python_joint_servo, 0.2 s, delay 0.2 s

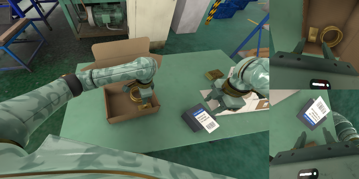R joints 50 55 -47 121 120 -133 3, 390 -275 196, -1 1 -100, -99 -17 0, 56. L joints 61 16 -70 102 104 -129 57, 407 28 143, 2 -2 -100, 91 42 1, 56. Torso joints 382. Base. Head 11 54. Camera 122 14 609, 57 12 -81, 20 -98 0
right.servo_j([0.876, 0.968, -0.820, 2.117, 2.102, -2.314, 0.058])
right.gripper.move(0.056)
left.servo_j([1.060, 0.280, -1.229, 1.776, 1.820, -2.246, 0.991])
left.gripper.move(0.056)
torso.move(0.382)
base.move(0.000, 0.000, 0.000)
head.move(0.199, 0.951)

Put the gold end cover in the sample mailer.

right.servo_j([0.879, 0.968, -0.821, 2.119, 2.104, -2.315, 0.061])
left.servo_j([0.982, 0.533, -1.153, 2.014, 1.876, -2.285, 0.688])
